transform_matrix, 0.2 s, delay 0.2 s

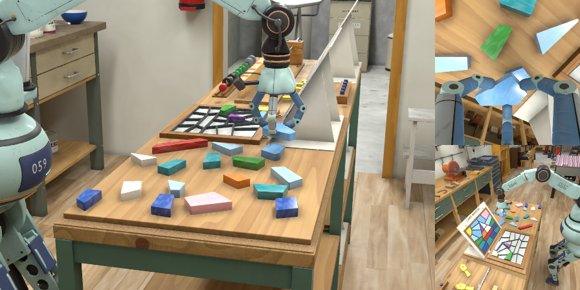R 618 115 86, 1 0 -100, -3 100 0, 46, tips 0 -32 137, 26 15 134, -27 15 133. Base. Camera 854 -1368 519, -23 93 -30, 97 25 0
matrix: -0.999 -0.031 0.010 0.618 -0.031 1.000 0.000 0.115 -0.010 -0.001 -1.000 0.086; gripper: 0.046; thumb: 0.000 -0.032 0.137; index: 0.026 0.015 0.134; middle: -0.027 0.015 0.133
base: 0.000 0.000 0.000

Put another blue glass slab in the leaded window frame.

matrix: -0.895 -0.446 0.003 0.536 -0.446 0.895 0.001 0.200 -0.003 0.000 -1.000 0.103; gripper: 0.031; thumb: 0.000 -0.018 0.131; index: 0.009 0.007 0.124; middle: -0.009 0.005 0.123
